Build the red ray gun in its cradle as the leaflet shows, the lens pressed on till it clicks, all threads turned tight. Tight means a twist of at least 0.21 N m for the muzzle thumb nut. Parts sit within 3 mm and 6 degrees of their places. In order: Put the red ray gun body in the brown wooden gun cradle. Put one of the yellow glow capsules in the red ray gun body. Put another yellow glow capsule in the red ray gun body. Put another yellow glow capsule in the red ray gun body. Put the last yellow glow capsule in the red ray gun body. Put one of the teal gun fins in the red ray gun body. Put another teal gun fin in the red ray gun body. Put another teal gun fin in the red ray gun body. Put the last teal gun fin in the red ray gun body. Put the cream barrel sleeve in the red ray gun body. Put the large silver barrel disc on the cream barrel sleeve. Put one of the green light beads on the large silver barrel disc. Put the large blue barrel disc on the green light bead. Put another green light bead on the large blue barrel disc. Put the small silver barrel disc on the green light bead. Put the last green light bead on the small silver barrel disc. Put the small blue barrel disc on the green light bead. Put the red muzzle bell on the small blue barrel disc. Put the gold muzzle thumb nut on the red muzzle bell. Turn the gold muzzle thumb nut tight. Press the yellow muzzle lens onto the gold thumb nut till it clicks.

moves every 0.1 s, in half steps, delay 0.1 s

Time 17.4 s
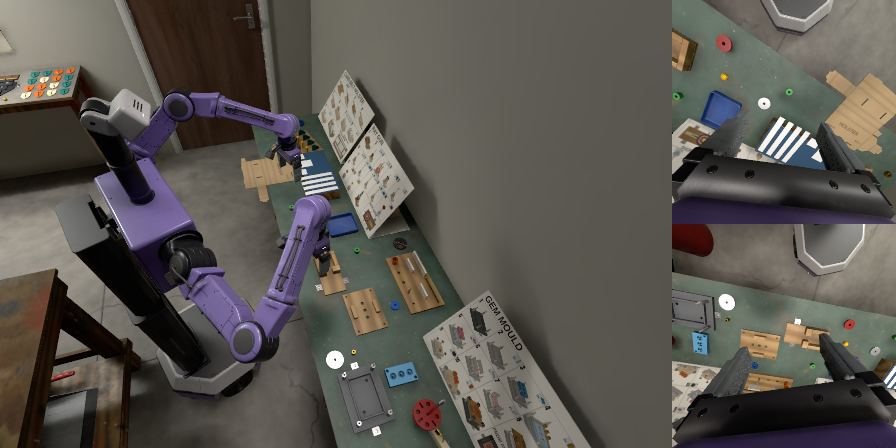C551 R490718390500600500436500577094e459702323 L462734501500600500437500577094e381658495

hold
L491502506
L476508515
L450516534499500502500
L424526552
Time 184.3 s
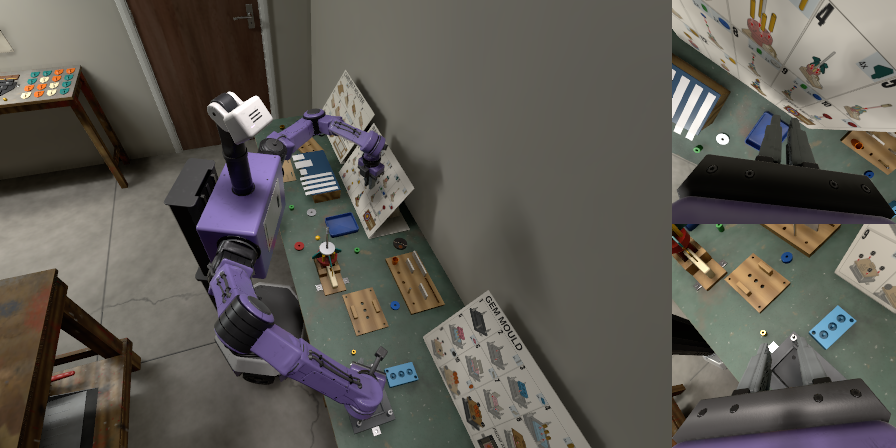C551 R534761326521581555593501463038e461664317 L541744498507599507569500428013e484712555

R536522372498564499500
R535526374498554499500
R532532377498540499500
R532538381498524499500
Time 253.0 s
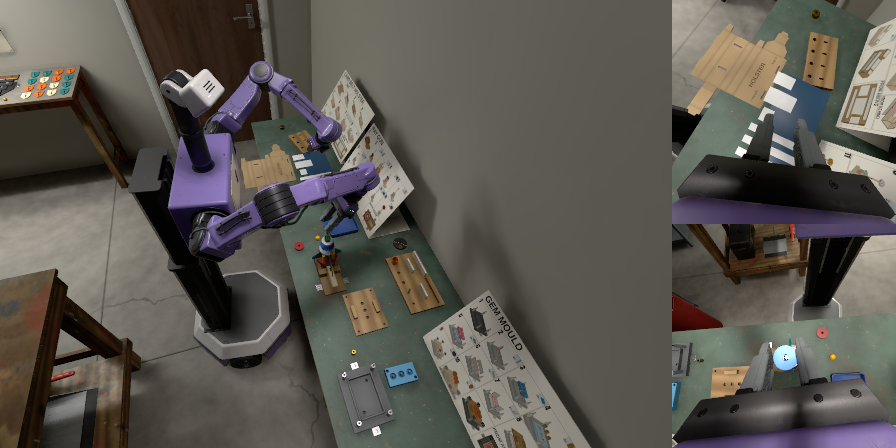C551 R498726431446581476459500591033e469656389 L482743549468583547583500556030e433673570

hold
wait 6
R500502500
R500506500
R500510500
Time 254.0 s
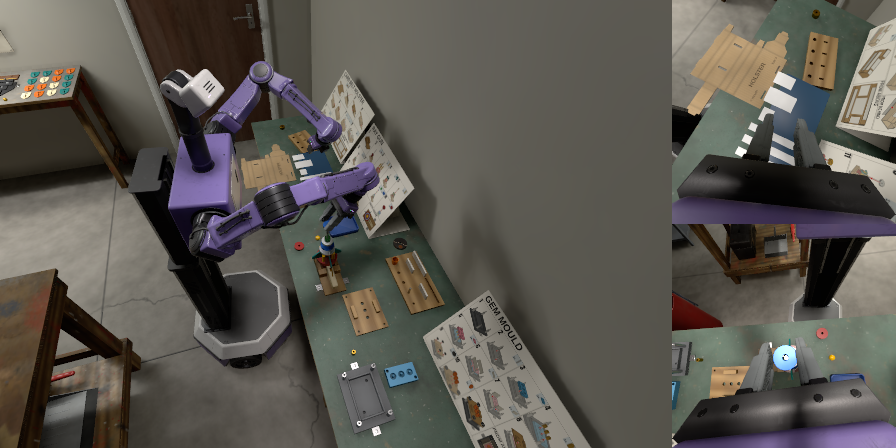C551 R498727431446581476459500591033e469656389 L482743549468583547583500556030e433673570

R500510500
R500510500
R498508499
R498508499
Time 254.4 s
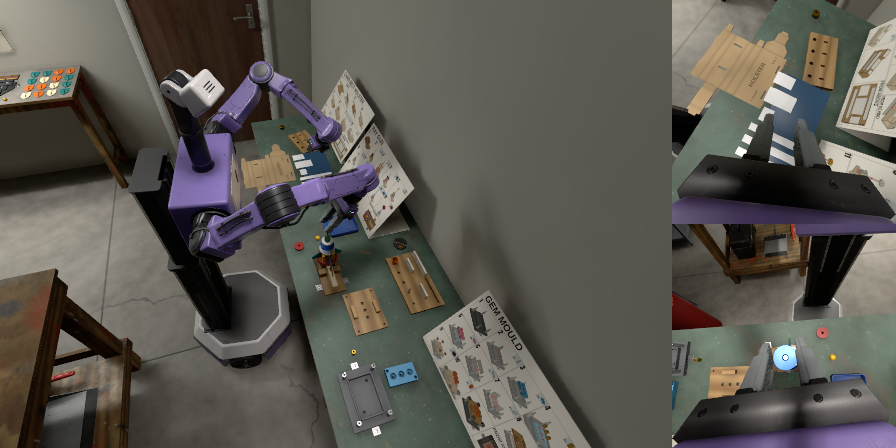C551 R498728431446581476459500591033e470656389 L482743549468583547583500556030e433673570

hold
R500502500
hold
hold
R500514500
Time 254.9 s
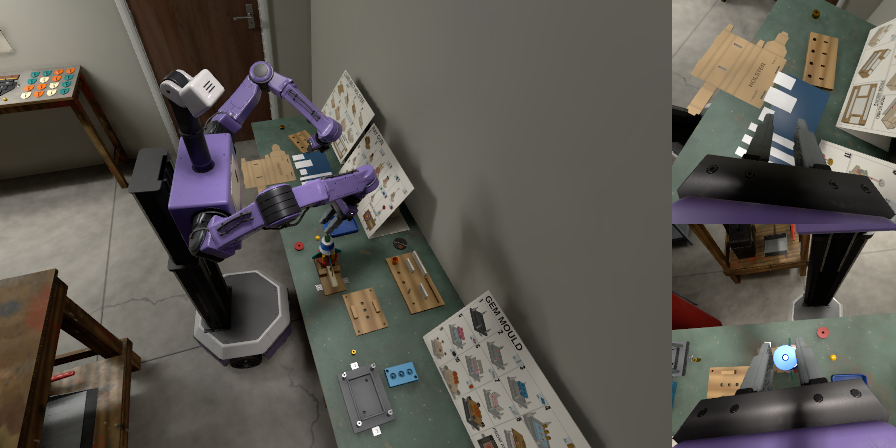C551 R498729431446581476459500591033e470657389 L482743549468583547583500556030e433673570

R500532500
R500554500
R500564500
R500554500e519524496
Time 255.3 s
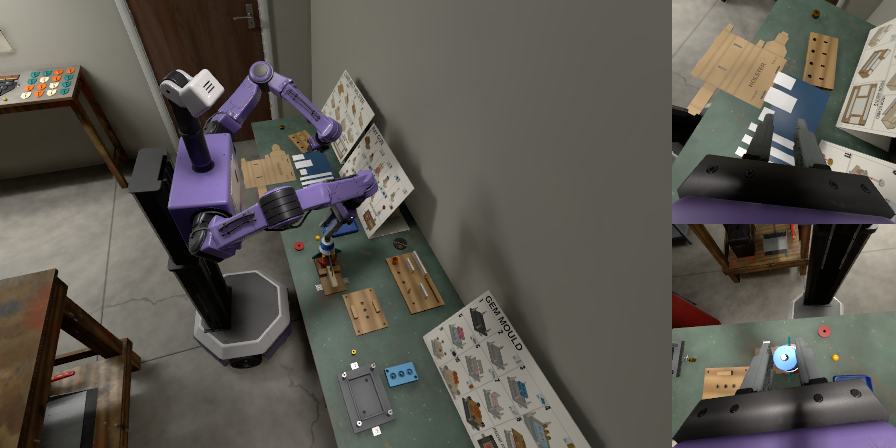C551 R498736431446581476459500591033e472659390 L481743549468583547583500556030e433673570

R500536500
R500516500
hold
hold
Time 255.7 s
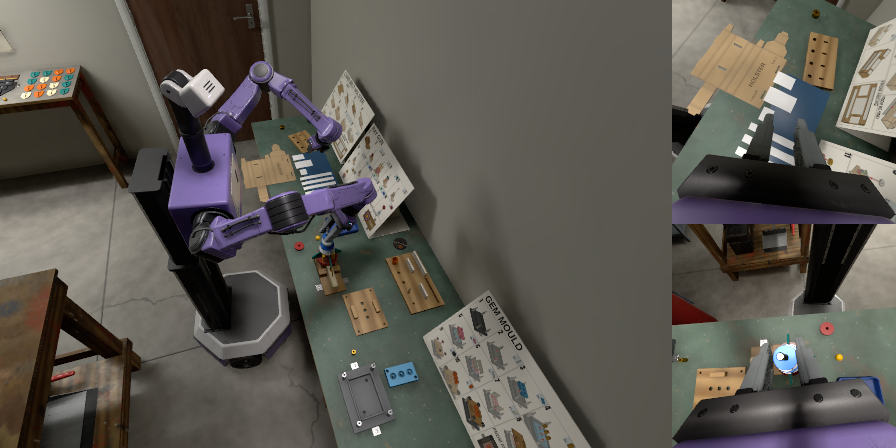C551 R497743431446581476459500591033e475662389 L482743549468583547583500556030e433673570

hold
R500500500500500500510
hold
hold
hold
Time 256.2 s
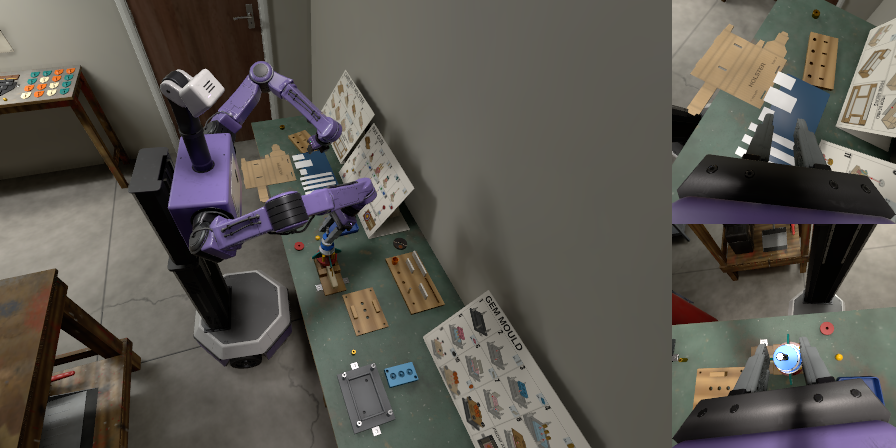C551 R498743431446581476459500591043e475662389 L482743549468583547583500556030e433673570

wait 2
R506492502
R511482505
R522464510
R529456517500496500513
R533466537500486500500
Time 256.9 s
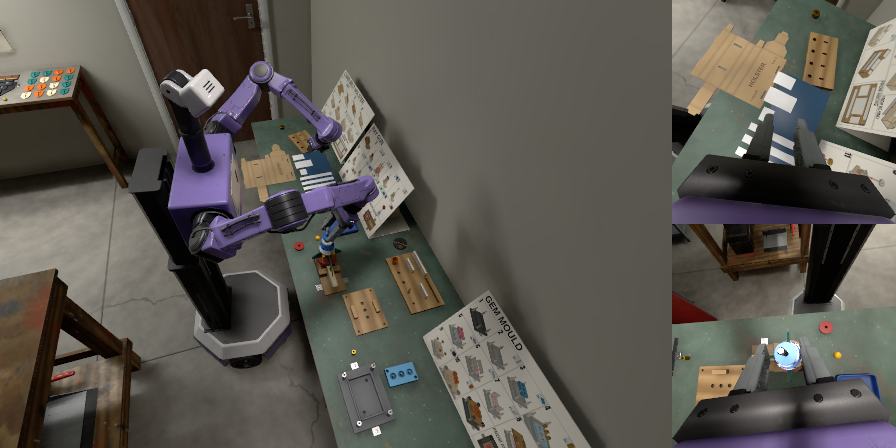C551 R499739432446581476459500591043e474662391 L482743549468583547583500556030e433673570

R528486558500470500500
R523512581498456499500
R513530591498446499500e516546595
R497548583500446500500e514548579
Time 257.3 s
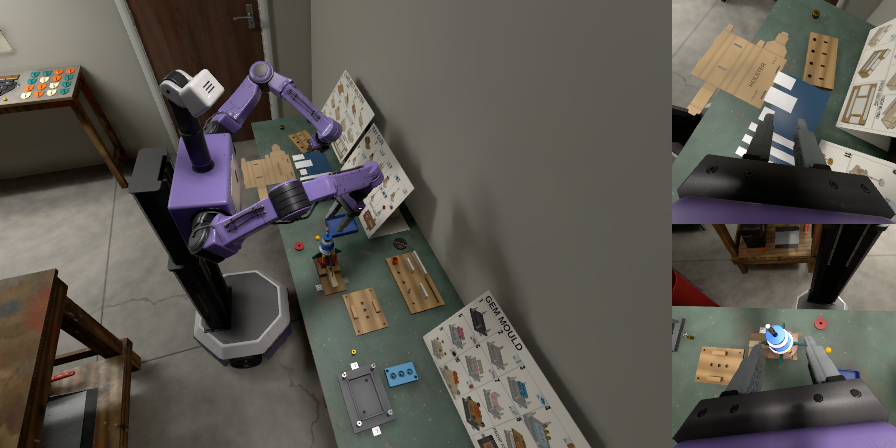C551 R505736441451581468445500584056e476664403 L482743549468583547583500556030e433673570

R479560563500452500500e509540554
R457572536501462498500e508526524
R437582515501470498500
R426588503501474498500
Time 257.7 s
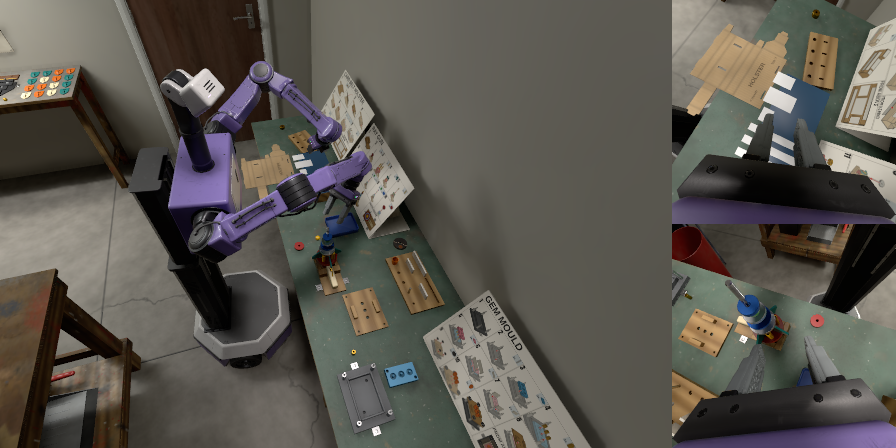C551 R501748454464581453421500561056e478673415 L482743549468583546583500556030e433673570

R423590499502476501500
R423590499502478501500e512526503
R423590499502478501500e512530508
R423588499500480500500e510534517
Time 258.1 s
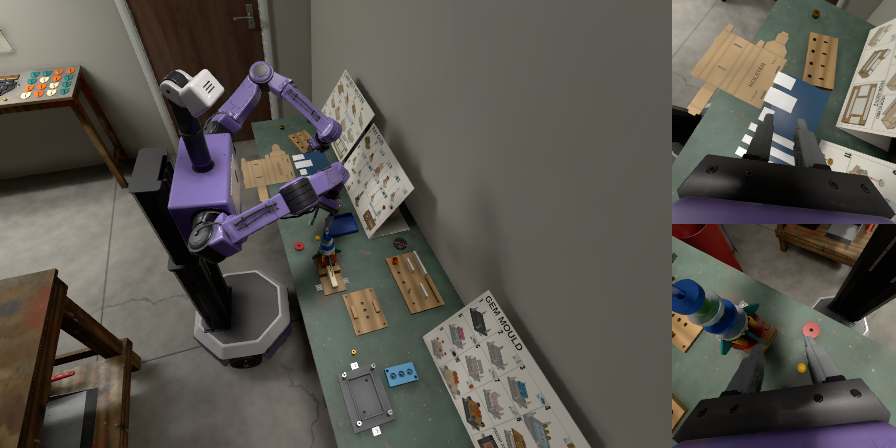C551 R489763454471581449413500549056e479675415 L481743549468583547583500556030e433673570

R428584500500480500500e507536522
R442566500501484498500
R460546499503488499500
R478522500
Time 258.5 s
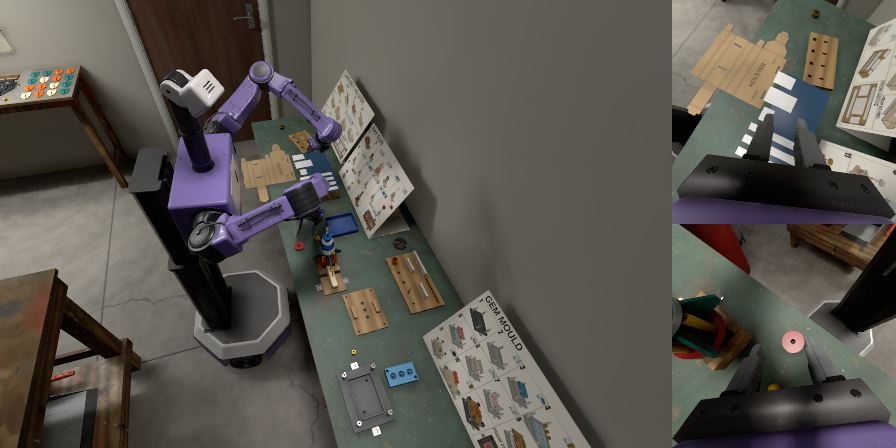C551 R475779454479581445407501537056e481682419 L482743549468583546583500556030e433673570

hold
R498502499500500500500
R500500500
hold
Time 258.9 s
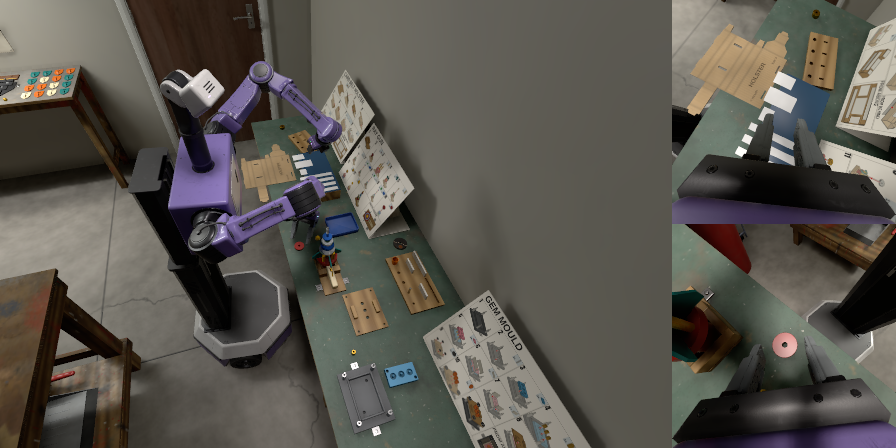C551 R473781454479581445406500535056e481683420 L482743549468583547583500556030e433673570

hold
hold
R498510492
R494522484
R492530480
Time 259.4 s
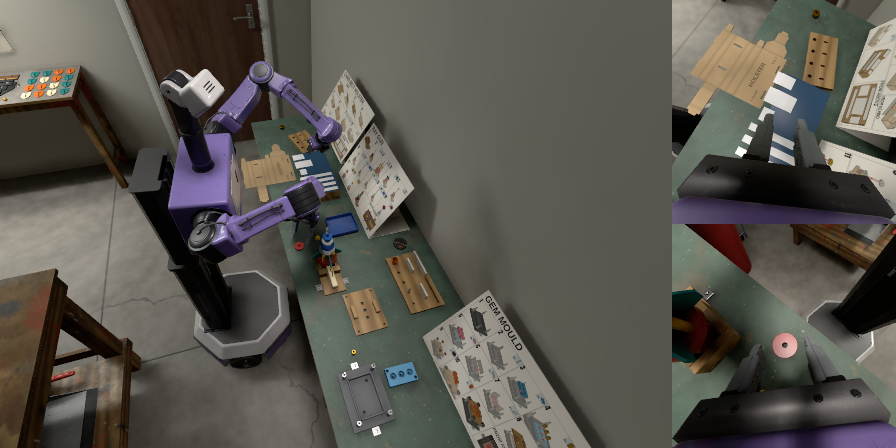C551 R473782453479581445406500535056e481683420 L482743549468583547583500556030e433673570

R492530480 L500500500
R494524484
R495516487
R497508493
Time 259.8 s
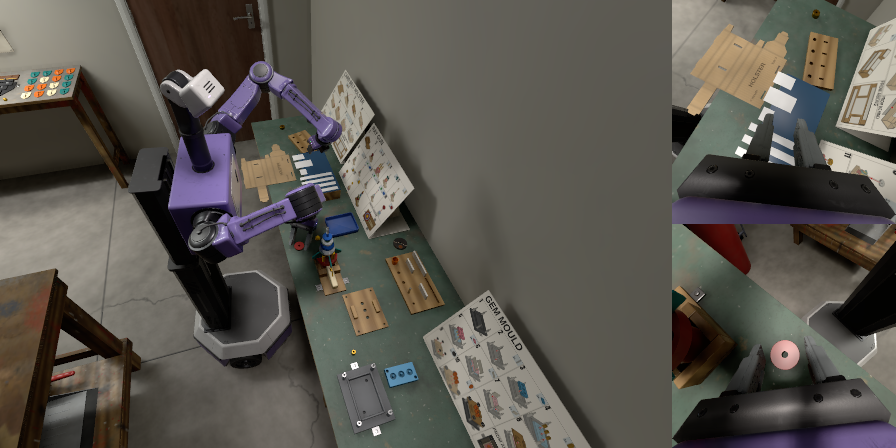C551 R471787450479581445407500535056e482685419 L482743549468583547583500556030e433674570

hold
hold
R500500500500500500460
R500500500500500500460
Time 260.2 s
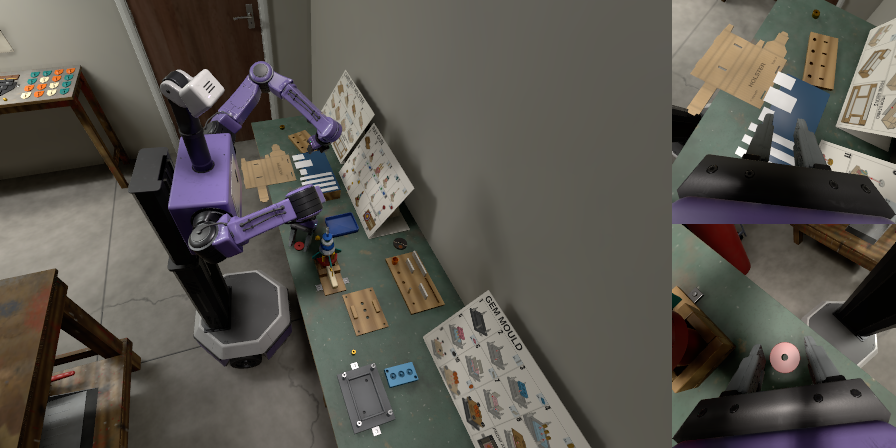C551 R471788450479581445407500536039e482686419 L482743549468583547583500556030e433674570

R500500500500500500462
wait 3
R501482498e501492491
R502458497e497472483
R510428492e492452473
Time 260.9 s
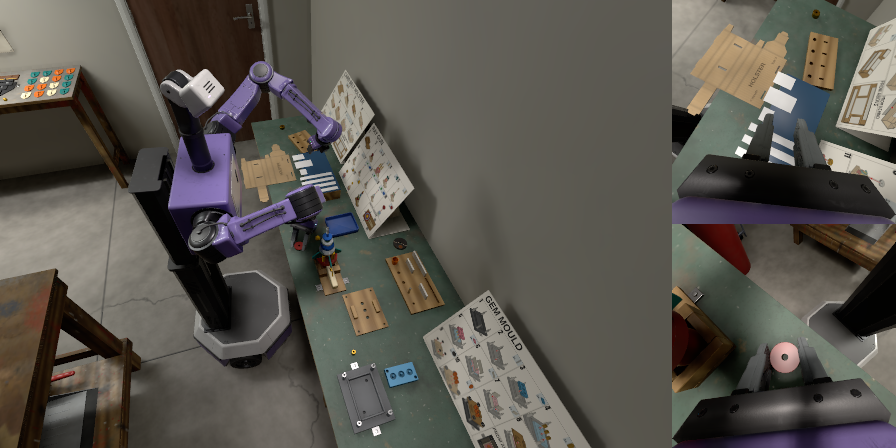C551 R471787449479581445406500535039e482685418 L482743549468583547583500556030e433674570

R516406487e486438464
R523392484e481432461
R524386482e476430457
R525386481e472432459
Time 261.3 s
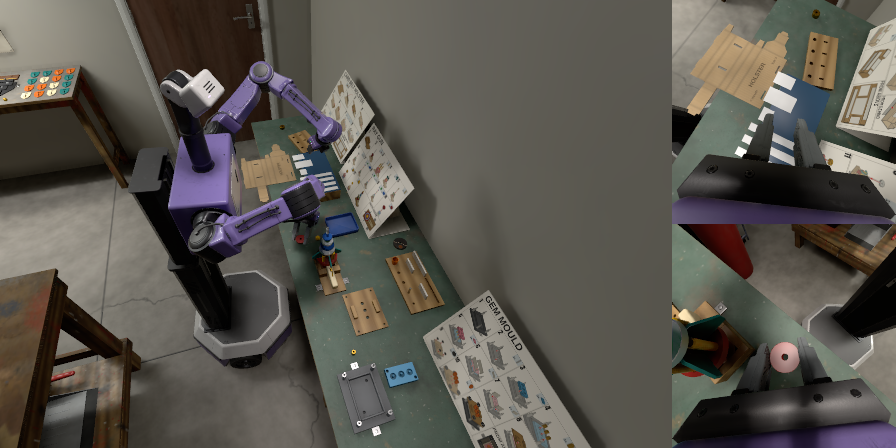C551 R474772448480581446406500535039e480675412 L482743549468583546583500556030e433674570

R527386482e469436460
R528386480e464440464
R528386480e460444466
R525384481e457446471
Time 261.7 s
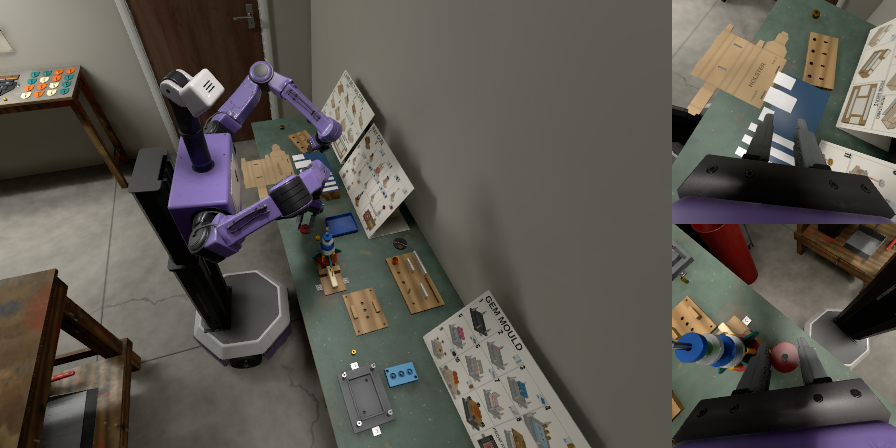C551 R479748444480581446407500535039e473660402 L482743549468583546583500556030e433674570

R528388480e456450475
R536402476e465460476
R546422468e477474477
R556454460e492492476
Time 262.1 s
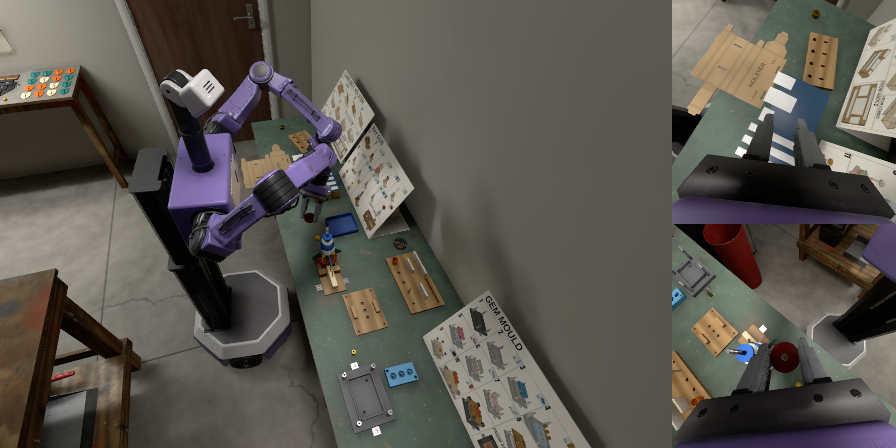C551 R484730440480581446407500535039e467653398 L481743549468583547583500556030e433673570

R561482457e506508477
R556498460e513514480
R546502468
R532504478
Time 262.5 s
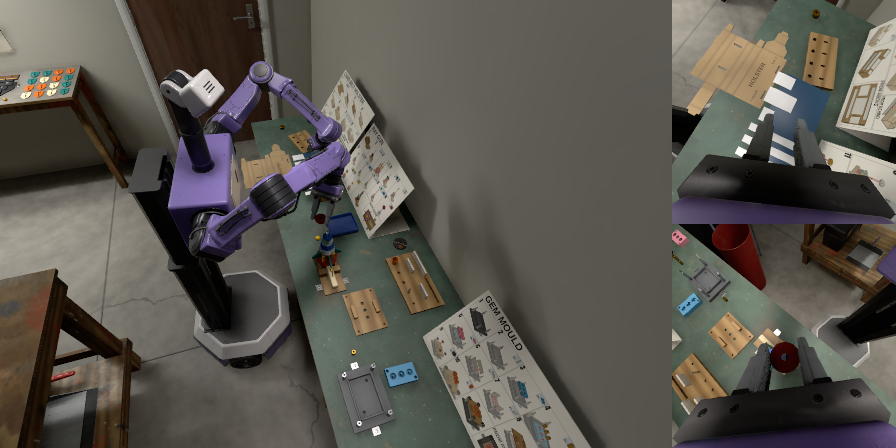C551 R494724433479581445407500536039e467653393 L482743549468583547583500556030e433674570

R520504485
R510500492
hold
hold
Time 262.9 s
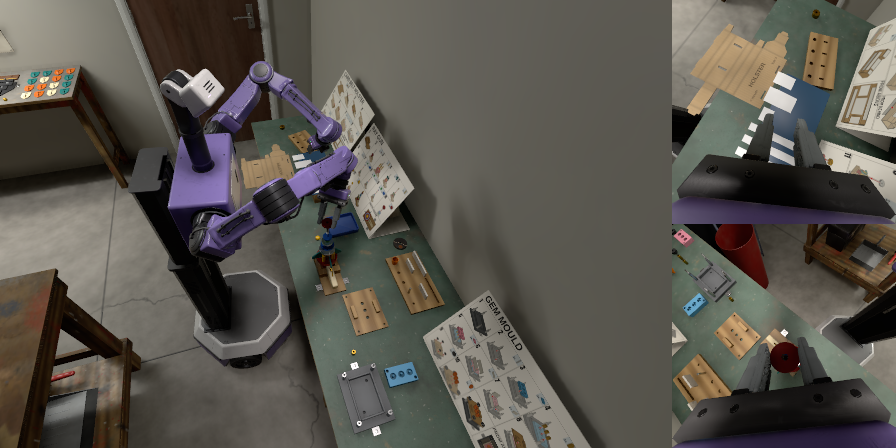C551 R499725430479581445407500536039e468655392 L482743549468583547583500556030e433673570

R500500500
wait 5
R500500500
R500502500
R500506500
R500508500
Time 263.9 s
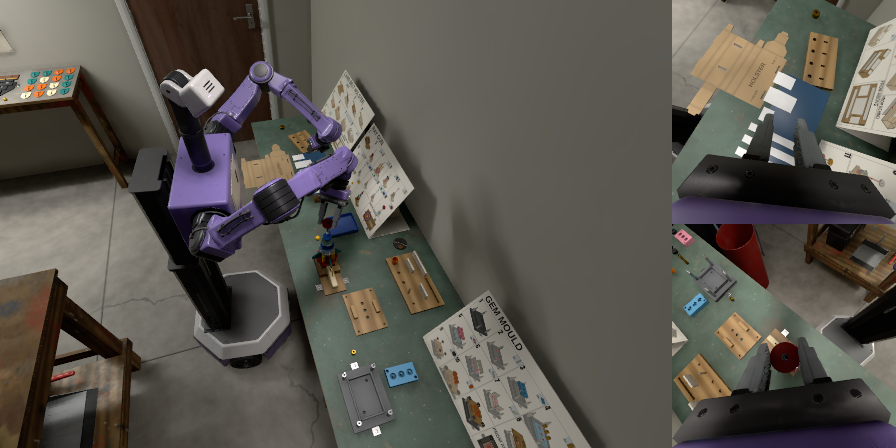C551 R499725429479581445407500536039e468655392 L482743549468583547583500556030e433673570

R500510500
R500510500
R500510500
hold
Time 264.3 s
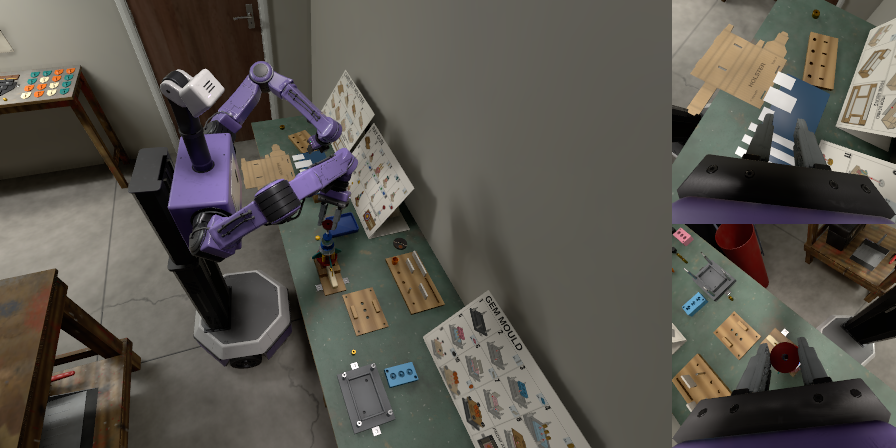C551 R499727430479581445407500536039e469656392 L482743549468583547583500556030e433673570

R500504500
hold
hold
hold
R500514500
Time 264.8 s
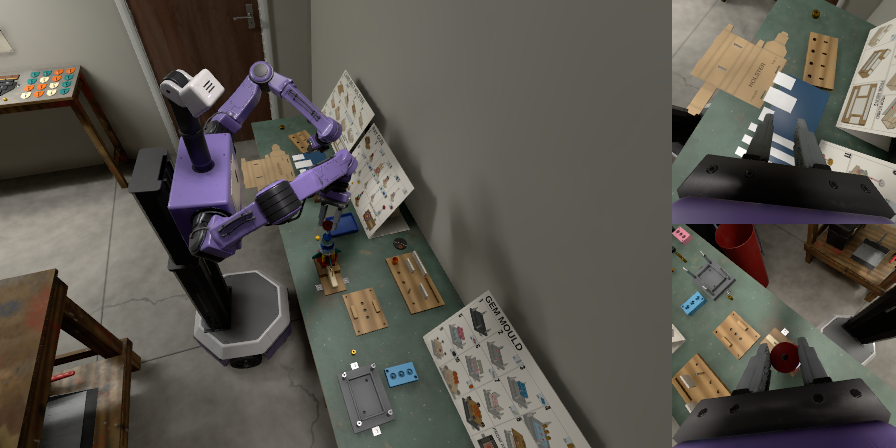C551 R499728430479581445407500536039e470656392 L482743549468583547583500556030e433673570

R500530500
R498546499
R500552500e524528497
R500544500
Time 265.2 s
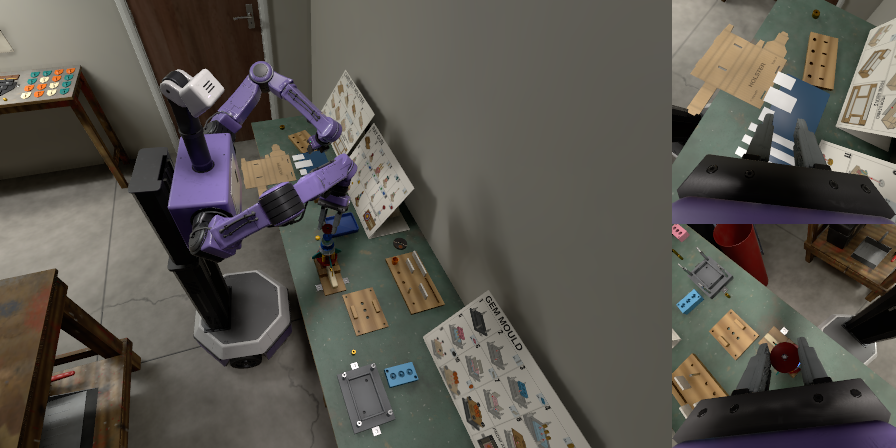C551 R499735430479581445407500536039e473659392 L482743549468583547583500556030e433673570

R500530500
hold
hold
hold
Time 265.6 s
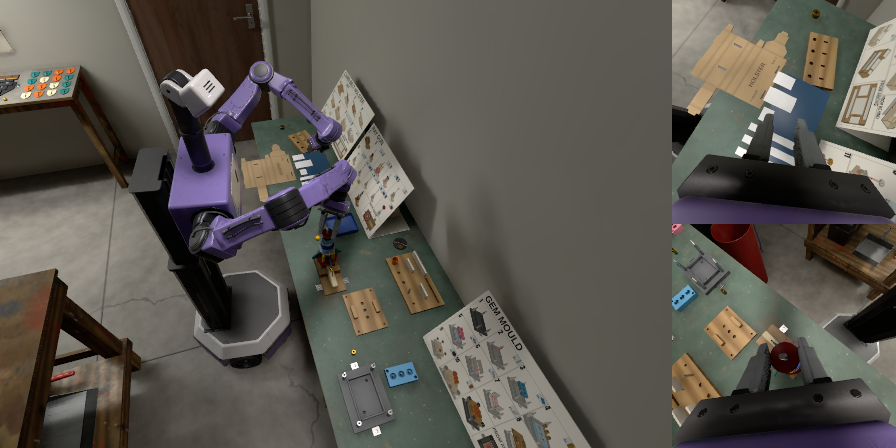C551 R499739430479581445407500536039e474662392 L482743549468583546583500556030e433673570

R500500500500500500510
hold
hold
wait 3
R501490506 L491506513498492499514
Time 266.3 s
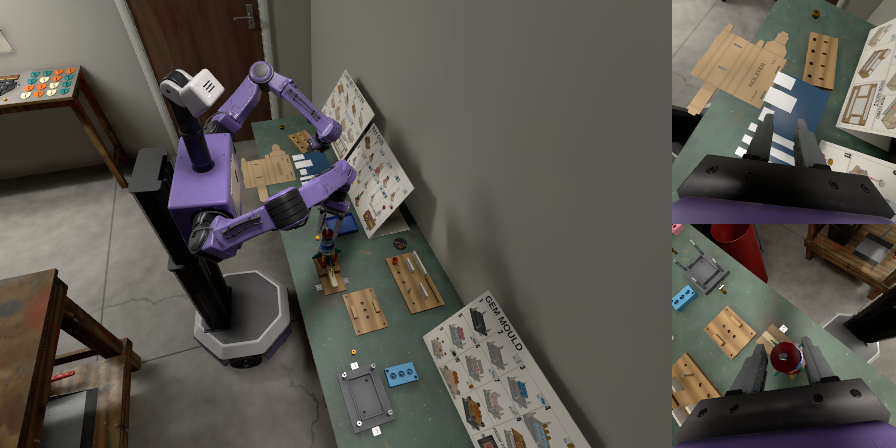C551 R499739430479581445407500536049e474662392 L482743549468583547583500556030e433673570

R504480515 L482512531497482498500
R508462527 L468524558493468493500e451530544
R510450531 L457534582490456491500e429544558
R498452503500508500500 L448542595489448488500e414554563
